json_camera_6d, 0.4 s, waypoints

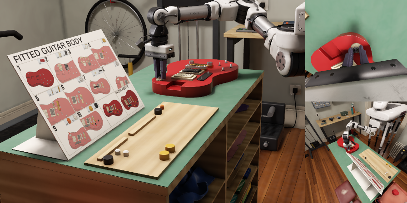R 30 -101 1507, 5 94 32, -73 -19 66, 19. Base. Camera 1335, -5 -94 -32
{"arm": {"position": [0.030, -0.101, 1.507], "rotation": [-0.686, 0.268, -0.677, -0.726, -0.189, 0.661], "gripper": 0.019}, "base": [0.000, 0.000, 0.000]}

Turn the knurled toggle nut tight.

{"arm": {"position": [0.029, -0.101, 1.506], "rotation": [-0.997, 0.024, 0.069, 0.058, -0.321, 0.945], "gripper": 0.011}, "base": [0.000, 0.000, 0.000]}
